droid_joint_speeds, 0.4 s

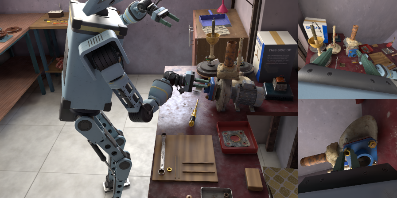R joints 37 8 -45 94 -57 -71 -17, 577 -140 912, 91 -38 -14, -15 2 -99, 18. L joints 65 55 -28 130 -110 57 14, 491 167 1180, 64 -67 -39, -72 -69 0, 90. Torso joints 473. Base. Camera -50 -1456 1773, 18 82 -55, 97 -25 -6

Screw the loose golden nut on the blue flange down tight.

[-0.15, -0.17, 0.25, 0.02, -0.15, 0.21, 1.42, 0.88, 0.01, 0.00, 0.00, 0.00, 0.00, 0.00, 0.00, 0.18, -0.001, 0.000, 0.000, 0.000]
